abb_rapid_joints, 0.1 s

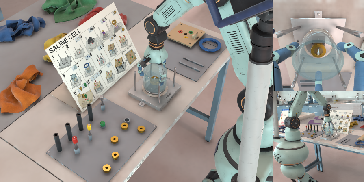R joints 9 20 113 1 38 20, 424 -68 99, 0 -1 -100, 87 -49 0, 94, tips 0 -56 147, 47 27 147, -47 27 147. Torso joints 269. Base. Camera -181 870 1100, 43 -57 -70, -80 -60 -1
MoveAbsJ [8.6,20.3,113.2,1.4,38.2,19.8], vmax, fine, tool0;
g_MoveTo 93.7;
Set_thumb [0.0,-56.1,146.6];
Set_index [47.3,26.6,146.6];
Set_middle [-46.7,27.5,146.8];
Set_torso [268.8];
Set_base [0.0,0.0,0.0];

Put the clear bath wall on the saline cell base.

MoveAbsJ [9.0,21.0,113.1,2.6,37.6,18.5], vmax, fine, tool0;
g_MoveTo 79.1;
Set_thumb [0.0,-43.4,146.5];
Set_index [28.8,15.0,144.6];
Set_middle [-28.2,18.0,144.7];
Set_base [-0.1,0.1,0.0];
